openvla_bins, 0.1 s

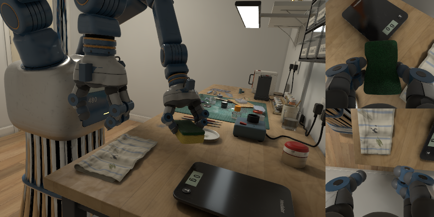R -128 10 439, -8 96 25, 93 17 -33, 50, tips 0 -38 116, 15 36 117, -15 35 117. L 66 46 611, 15 95 -26, -94 6 -33, 48, tips 0 36 116, 15 -34 117, -15 -35 117. Camera 287, 8 -96 -25

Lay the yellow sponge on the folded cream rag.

128 128 128 128 128 128 113 128 128 128 128 128 128 128 128 128 110 127 126 127 140 132 74 128 128 128 128 128 128 128 128 128
